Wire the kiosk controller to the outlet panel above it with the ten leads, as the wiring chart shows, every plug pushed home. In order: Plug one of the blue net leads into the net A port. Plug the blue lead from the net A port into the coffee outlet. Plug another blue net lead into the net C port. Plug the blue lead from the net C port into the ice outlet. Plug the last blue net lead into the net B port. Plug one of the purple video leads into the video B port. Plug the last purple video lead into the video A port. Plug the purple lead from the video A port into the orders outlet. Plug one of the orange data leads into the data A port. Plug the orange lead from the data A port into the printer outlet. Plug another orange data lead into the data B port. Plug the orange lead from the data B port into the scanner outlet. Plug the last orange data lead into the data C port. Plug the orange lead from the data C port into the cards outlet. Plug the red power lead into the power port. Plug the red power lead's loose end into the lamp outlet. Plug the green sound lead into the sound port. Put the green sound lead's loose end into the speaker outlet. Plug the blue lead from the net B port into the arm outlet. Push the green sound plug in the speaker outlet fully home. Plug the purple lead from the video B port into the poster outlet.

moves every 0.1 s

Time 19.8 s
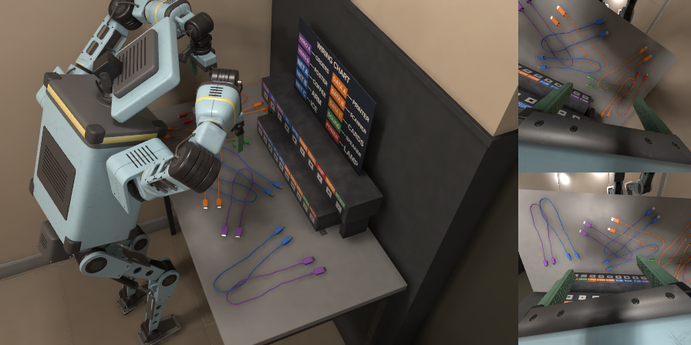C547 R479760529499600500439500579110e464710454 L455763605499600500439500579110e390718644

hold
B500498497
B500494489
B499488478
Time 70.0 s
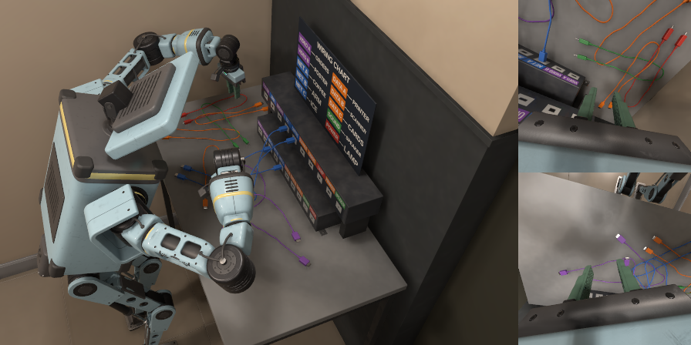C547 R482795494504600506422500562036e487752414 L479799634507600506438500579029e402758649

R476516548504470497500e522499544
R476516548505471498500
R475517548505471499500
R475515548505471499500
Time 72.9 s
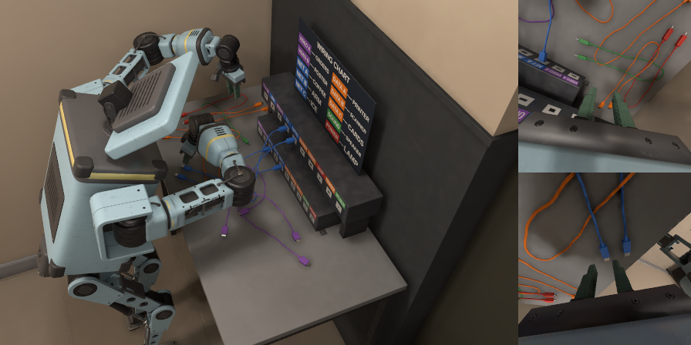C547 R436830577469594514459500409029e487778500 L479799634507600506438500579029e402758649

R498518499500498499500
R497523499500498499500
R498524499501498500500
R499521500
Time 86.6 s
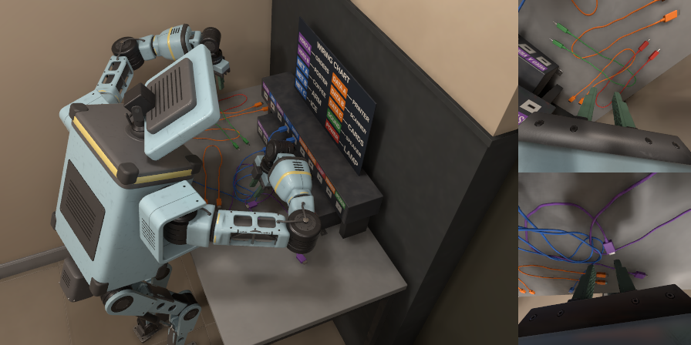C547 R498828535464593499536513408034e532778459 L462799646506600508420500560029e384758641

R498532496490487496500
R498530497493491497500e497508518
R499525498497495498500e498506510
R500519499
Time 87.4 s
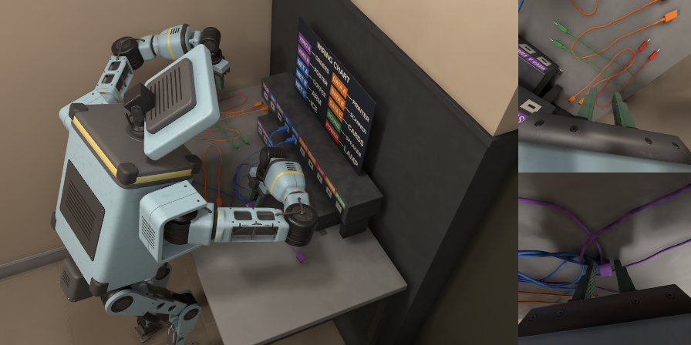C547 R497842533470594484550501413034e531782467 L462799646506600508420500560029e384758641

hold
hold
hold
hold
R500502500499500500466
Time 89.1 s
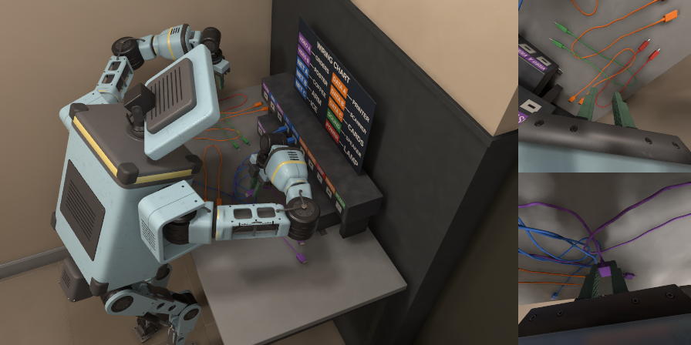C547 R497824535470594485545500411020e532775467 L462799646506600508420500560029e384758641

R496461521500526501500
R496474527500533501500
R496484530500536501500e499491507
R496490531500537502500e499492506
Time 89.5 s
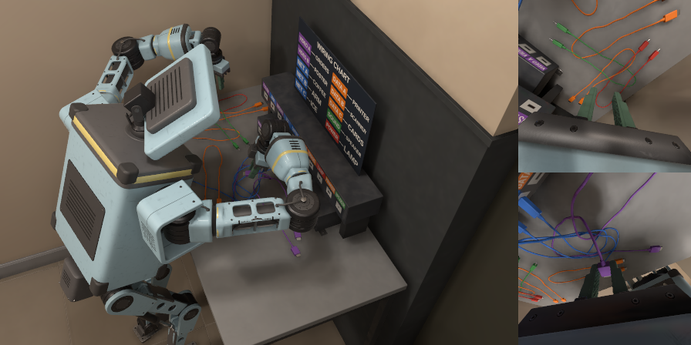C547 R495814546465594501497500400020e532769470 L463799646506600508420500560029e384758641

R496492530500538502500
R497493530500538501500
R497493531501538501500
R498493531501538501500e498490510
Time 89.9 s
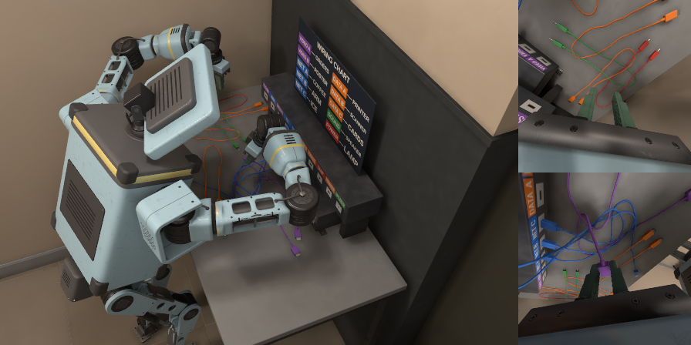C547 R494811560470593521443500418020e532767473 L463799646506600508420500560029e384758641

R498494529500538501500e497488513
R499494529500538500500e496488516
R499495529501538500500e495487518
R499495529501538501500
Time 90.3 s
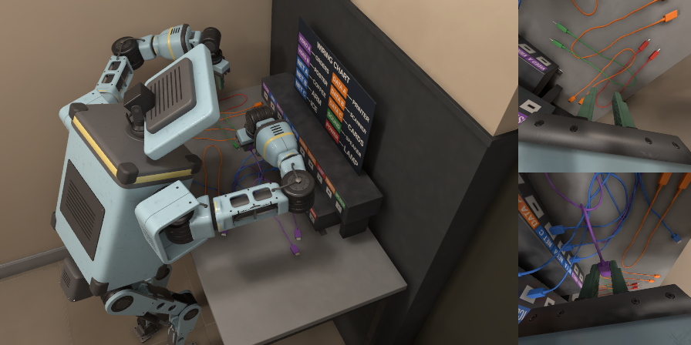C547 R493809573486593534407501462020e530761480 L462799646505600508420500560029e384758641

R499494528501537501500
R500495527501537500500
R500495527501538500500
R499498526500538501500e482486534
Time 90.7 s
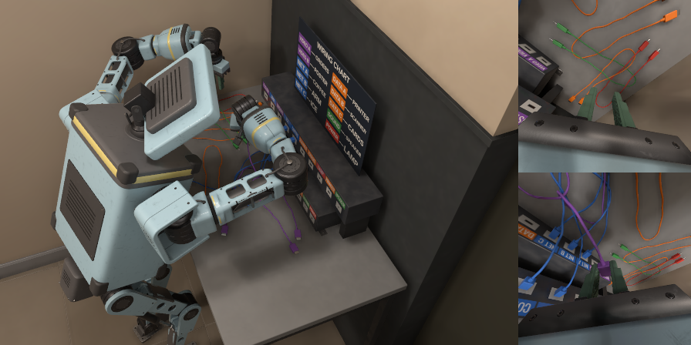C547 R493807585507592537402500518020e525757493 L462799646506600508420500560029e384758641

R499501526500538500500
R499505526501538500500
R499509525501538500500
R499511524500538500500
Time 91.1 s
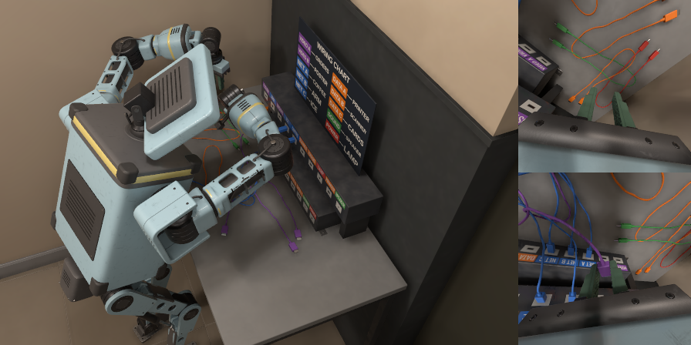C547 R493809596527592528427500568020e515754509 L462799646506600508420500560029e384758641

R499513523500536500500e467504538
R501520520500530499500
R505527516501523499500
R508530511501513500500
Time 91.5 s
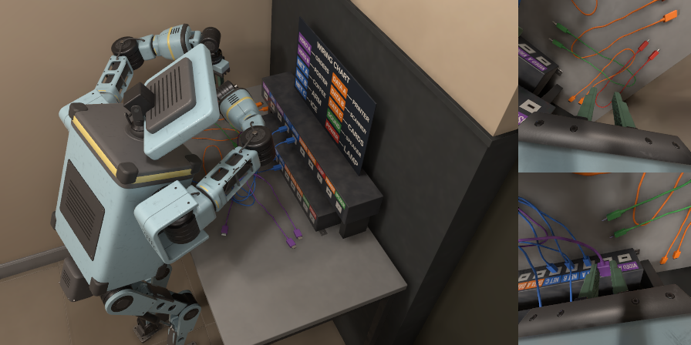C547 R494819604537592515461501592020e502759523 L462799646506600508420500560029e384758641

R509529506
R509529504
R508529503500500500500
R507526503e497512503
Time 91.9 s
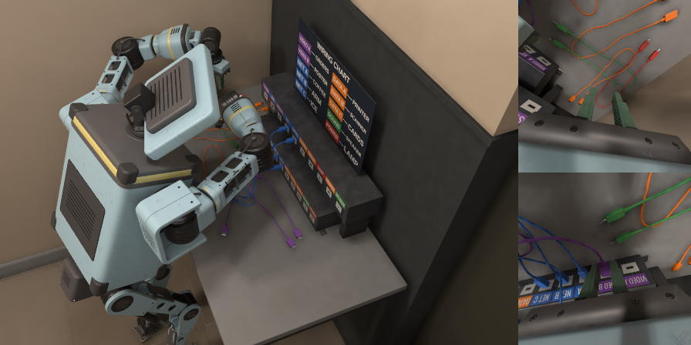C547 R498831606537592514462501593020e501767525 L463799646506600508420500560029e384758641

R507522503
R505512501
R502504500
hold
hold
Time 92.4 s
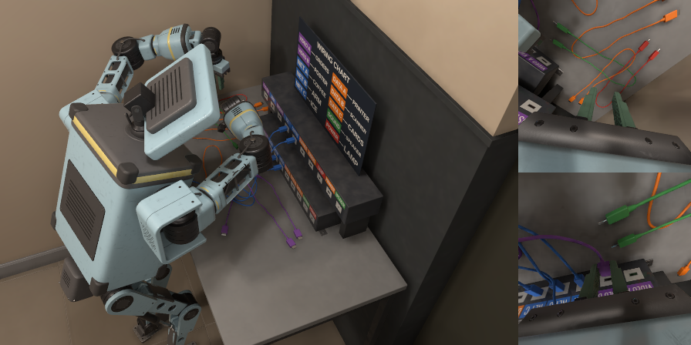C547 R499836606537592515462500593020e500770525 L463799646506600508420500560029e384758641

R502500500498500500500
R504499500497500500500
R505499501
R505499502
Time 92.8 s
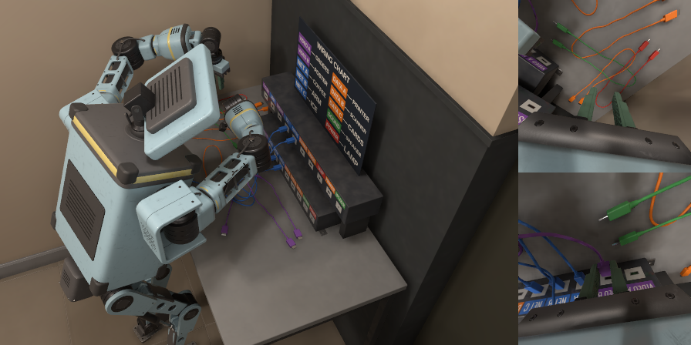C547 R501835606537592512462503593020e499770526 L462799646506600508420500560029e384758641

R505500503
R506500503
R507500503
R509500503
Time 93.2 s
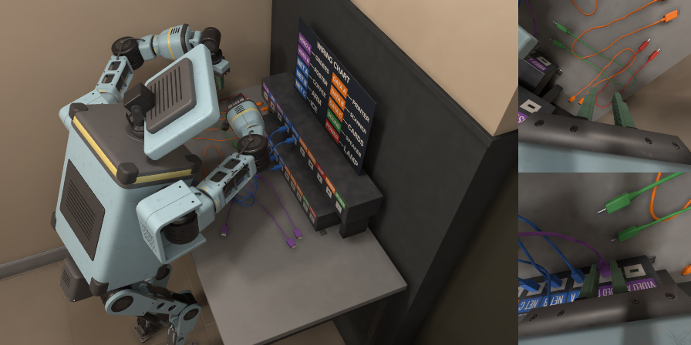C547 R503835607536593512462503592020e498770526 L462799646506600508420500560029e384758641

R509500503
R509500504
hold
hold
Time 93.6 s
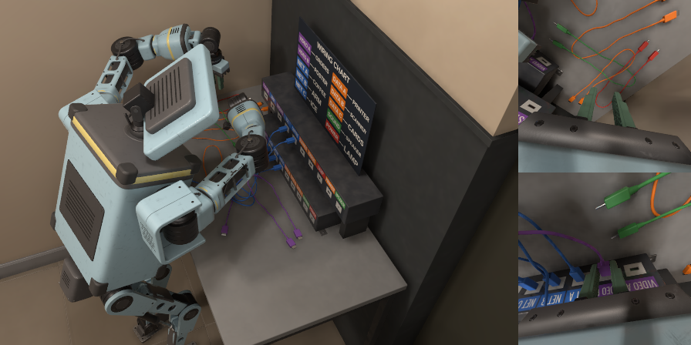C547 R504835608536593511462503593020e498771527 L462799646506600508420500560029e384758641

hold
hold
R501500500
R498500499
R497500498
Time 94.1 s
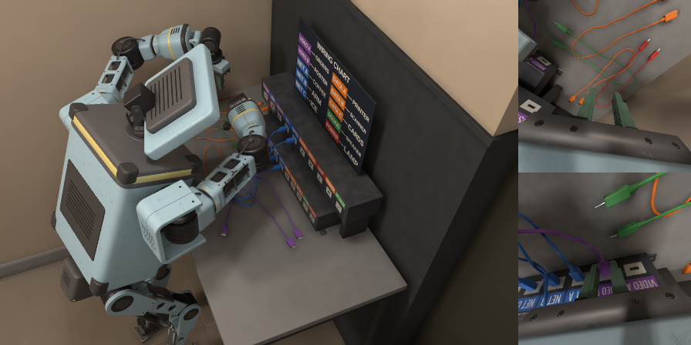C547 R504835608537592512462503593020e499771526 L463799647506600508420500560029e384758641

hold
hold
R497499499499500500514
hold
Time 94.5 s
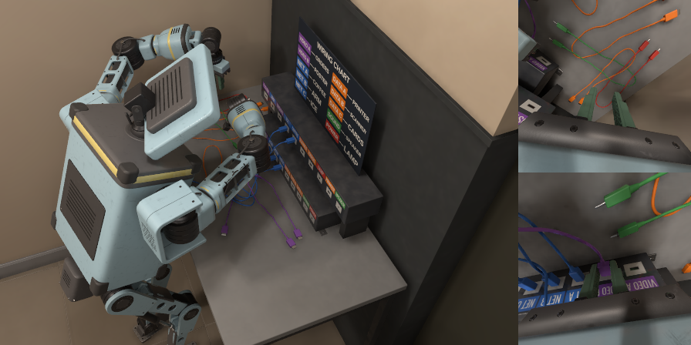C547 R504836608537592513462503592022e499771526 L463799647506600508420500560029e384758641

hold
R500500499
R500499500
R499489500
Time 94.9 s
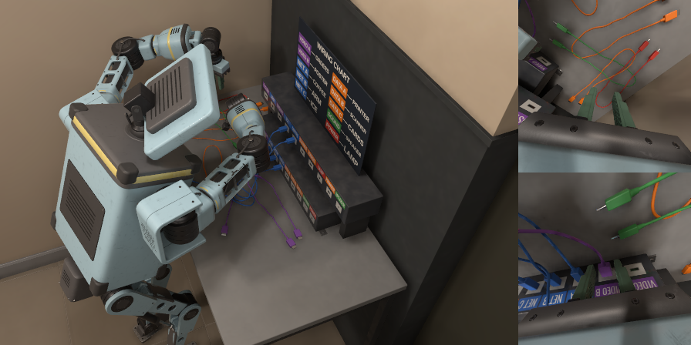C547 R503835608537592512462503592034e498770526 L463799646506600508420500560029e384758641

R496477499
R489466495e504478496
R483459492e504472495
R481456487500499501500e507472493
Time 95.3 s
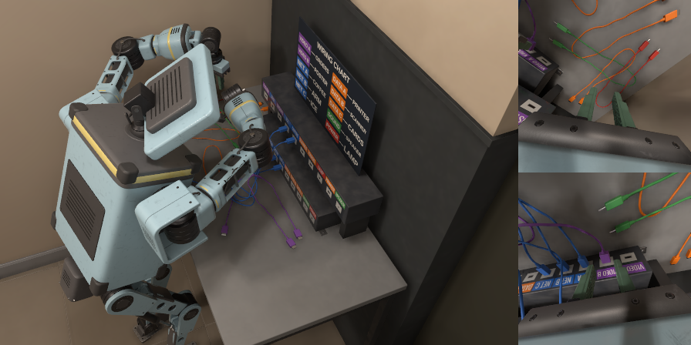C547 R499821606537592512462503592034e500762525 L463799646506600508420500560029e384758641

R483458481500499501500e511474488
R493465471500497501500e521477477
R504473461500495501500e530481467
R512483454500494501500e534487460
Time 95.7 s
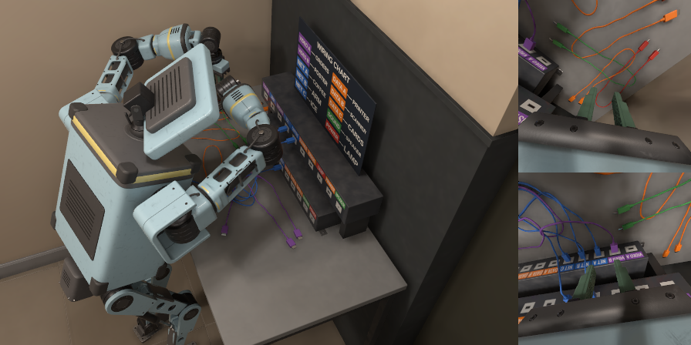C547 R496806594535592515457502590034e509752515 L462799647506600508420500560029e384758641

R515489452499494501500e533491456
R515493451499494502500e531495453
R514495450499494502500e527496452
R515492450499494502500
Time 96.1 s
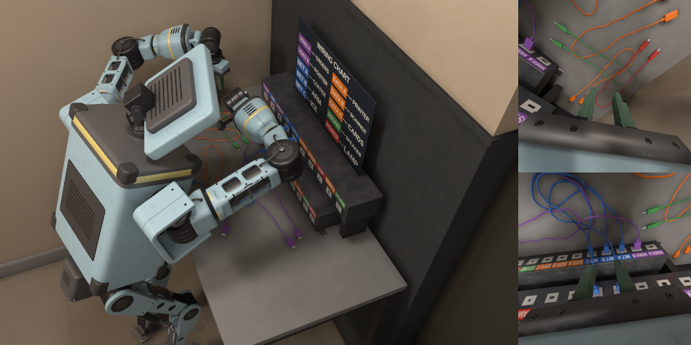C547 R502802573532593518449501586034e522748495 L462799646506600508420500560029e384758641

R515491451499494502500
R514490454500494501500
R513490456500494501500
R510492465499495501500
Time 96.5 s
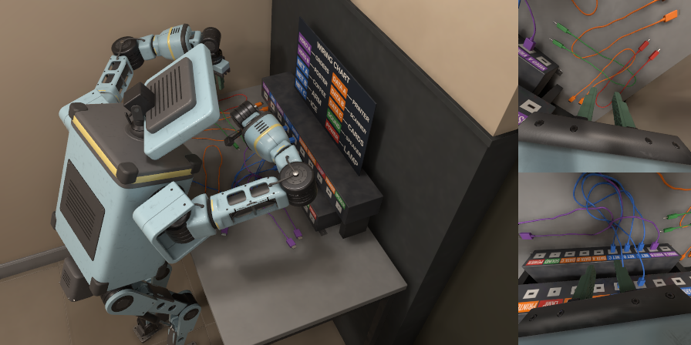C547 R508797553529593521441500581034e529748473 L463799646506600508420500560029e384758641

R507495476499497501500
R504498488e501497486
hold
hold
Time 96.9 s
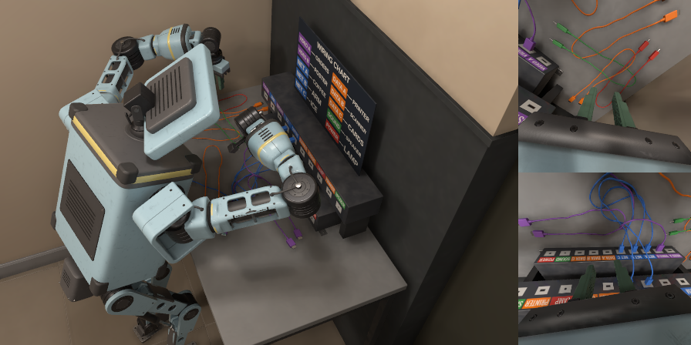C547 R510796546527594521439500579034e530748465 L462799646506600508420500560029e384758641

hold
B500500499
B498500492
R500500500 B495501480
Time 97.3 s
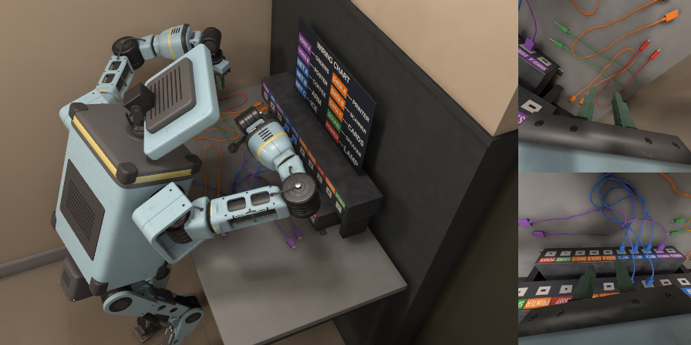C547 R510796545527594521440500580034e530748464 L464799646506600508420500560029e385758641

B492501465
B490501451
B488501441
B486501434
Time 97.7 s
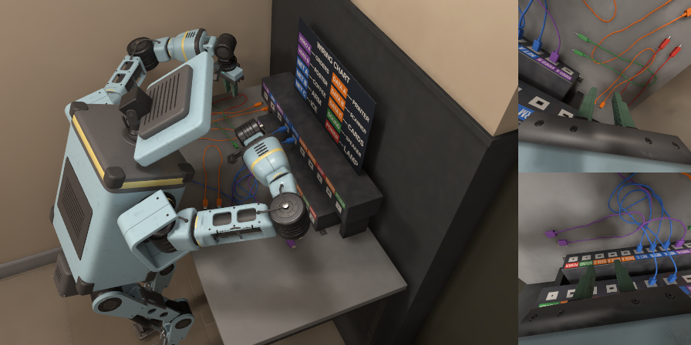C547 R511796527530594517451500587034e520748445 L479799634507600507429500571029e400758640

B485502429
B485502429
B485502430
B487501435
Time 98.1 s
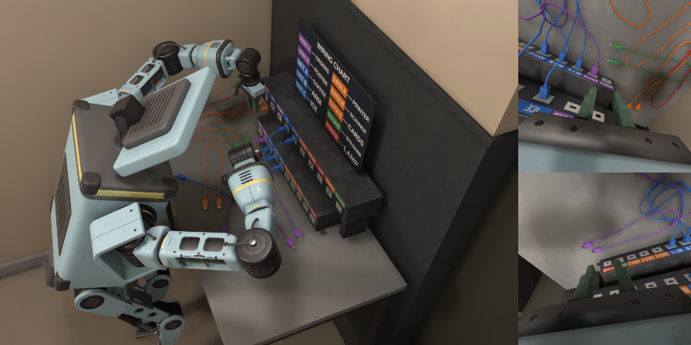C547 R509796500533594510471500596034e499748417 L500799610508600505446500584029e424758633

B488501443
B491501455
B493501468
B496500482
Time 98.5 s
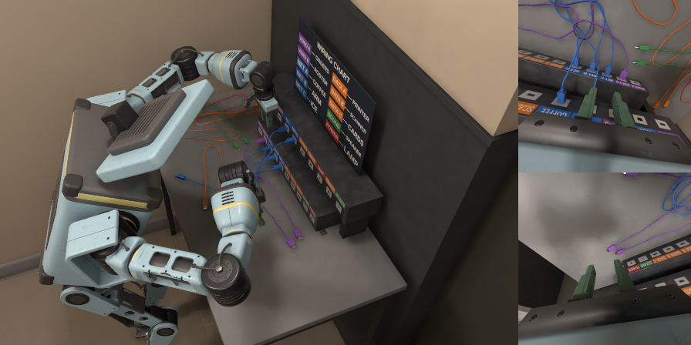C547 R504796482534594505485500599034e483748401 L511799592509600504459500591029e440758626

hold
hold
hold
hold
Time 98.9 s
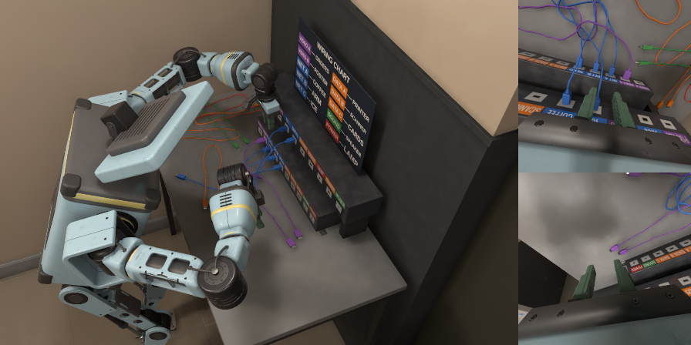C547 R504796481534594505486500599034e482748400 L512799591509600504460500591029e440758625

hold
hold
hold
L497502490501505500505
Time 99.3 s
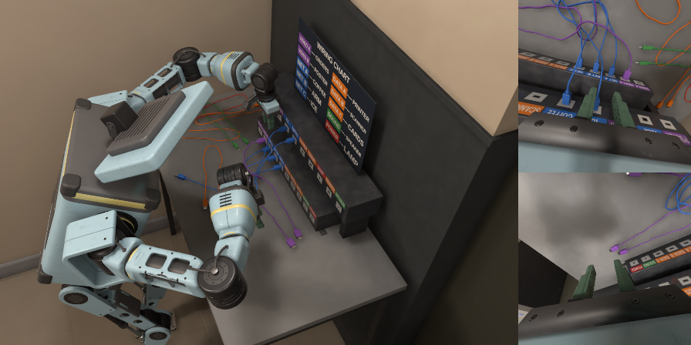C547 R503796481534594505486500599034e482748400 L512799591509600504460500591029e440758625

L493504479501511499500
L492506465502516498500
L493507456502520497500
L499507450502524497500
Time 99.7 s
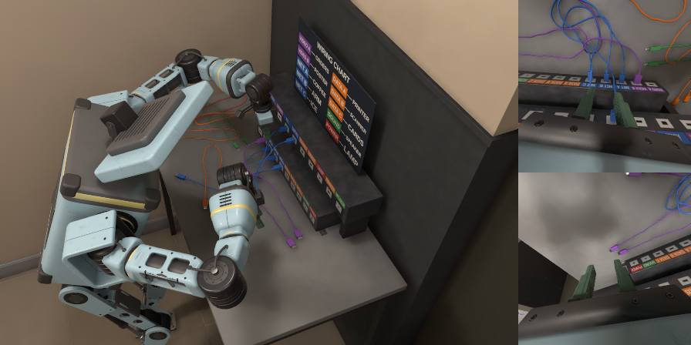C547 R503796481534594505486500599034e482748400 L509801577512599504481498598034e443759623

L506505449502526496500e521498481
L513505449502528496500e524496476
L518507451502528496500
L519514454501526496500
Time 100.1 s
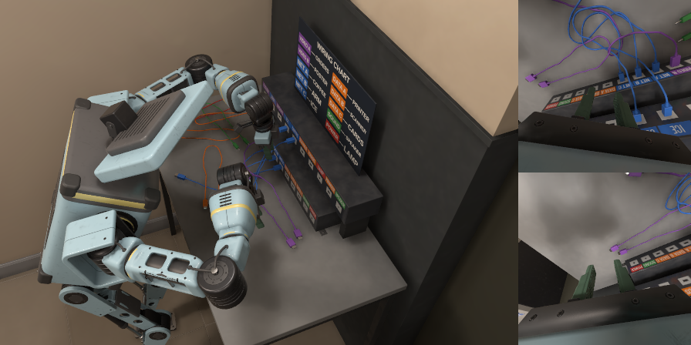C547 R503796481534594505486500599034e482747400 L514804556519598501522495597034e453758613

L520521455500525495500
L520523456499525495500
L519523456499525495500
L520520454499526495500e518511471
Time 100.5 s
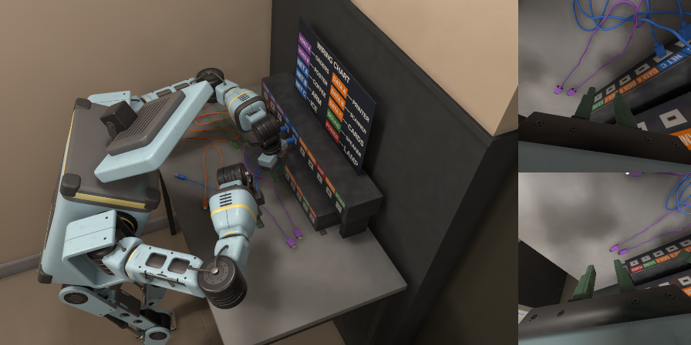C547 R503796481534594505486500599034e482748400 L522813536524597492556493582034e462765602

L521517453499527495500e517509468
L521514452498527496500e516511466
L521514453497527496500e514512465
L519518456497525496500
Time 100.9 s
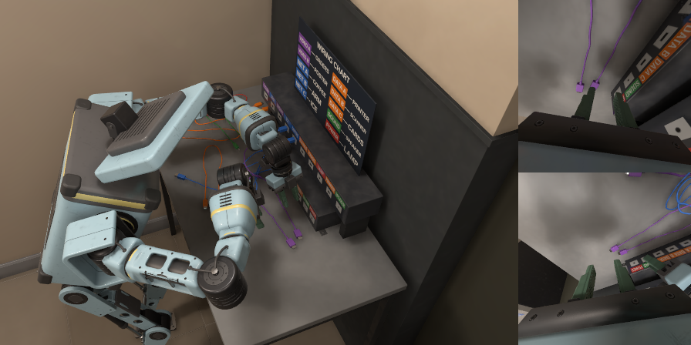C547 R503796480534594505486500599034e482748400 L531821515524595479584490553034e469770586

L517518462497521496500
L511520476498513497500
L506519490499506498500
L503512498
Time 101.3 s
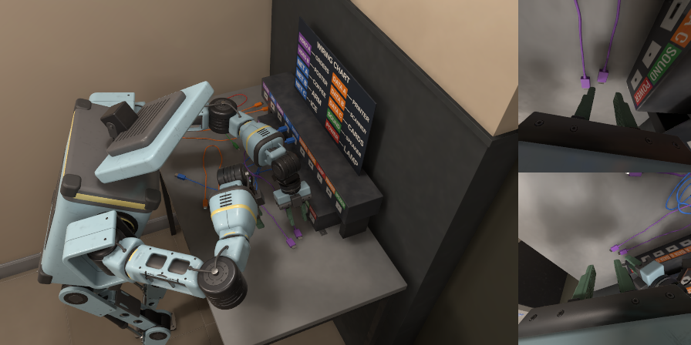C547 R503796480534594505486500599034e482748400 L536829504522593472593488533034e472776576

hold
hold
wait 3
L500500501
hold
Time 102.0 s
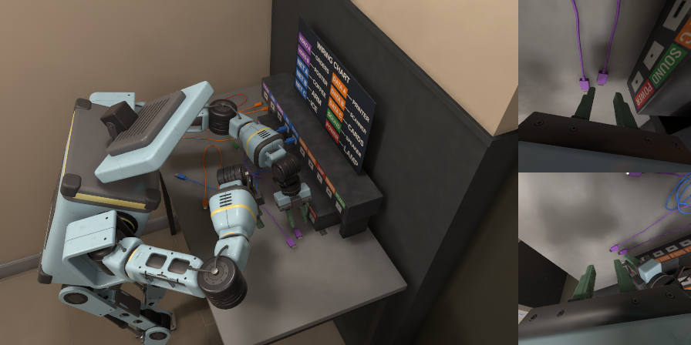C547 R503796481534594505486500599034e482748400 L536830504523593472593488533034e472776576

hold
hold
L500508500500500501496
L499517499
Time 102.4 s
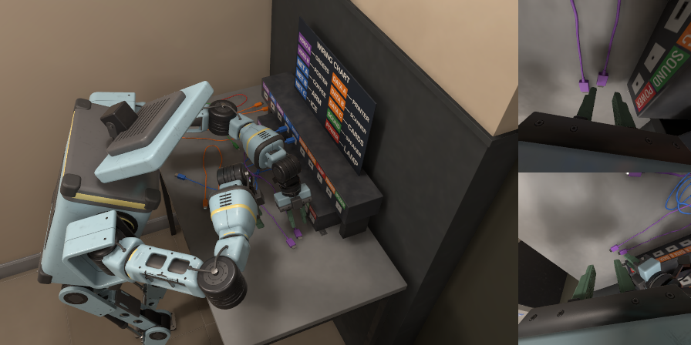C547 R503796481534594505486500599034e482748400 L536832504522593472593488534030e472777576

L499523499500501500500
L499523499
L500520500
L500516500
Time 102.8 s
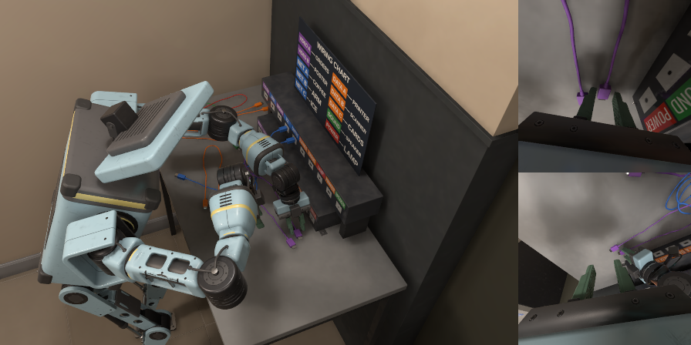C547 R503796481534594505486500599034e482748400 L536841503522593471594488533030e471782575

L500509500
hold
L500501500
hold
L500501500500500500470
hold
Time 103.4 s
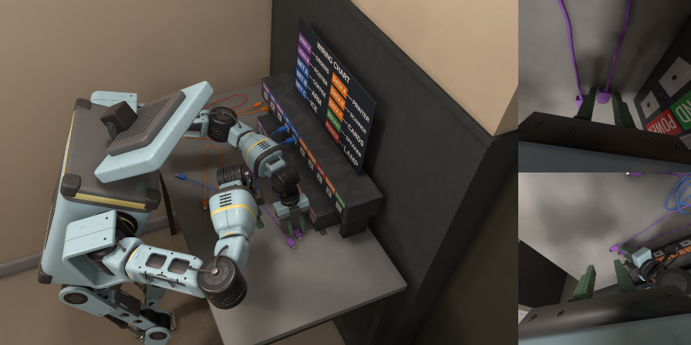C547 R503796481534594505486500599034e482748400 L536843503522593471594488533024e471784575

hold
hold
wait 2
L500489500e501490502
L500476502500499500500
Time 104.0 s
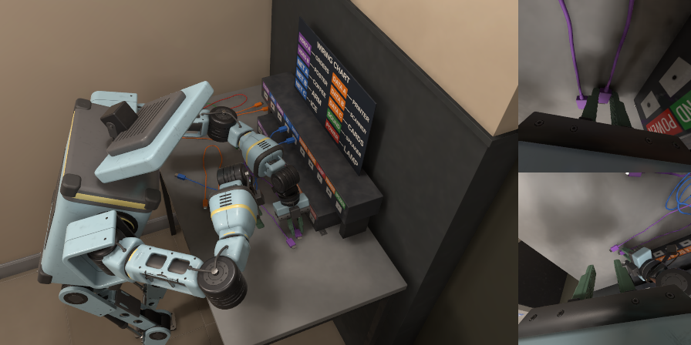C547 R503796481534594505486500599034e482748400 L536841503522593471594488533021e471782575

L496465510500496500500
L490465520500491501500
L484475534499485501500
L479488544499482502500e485491545
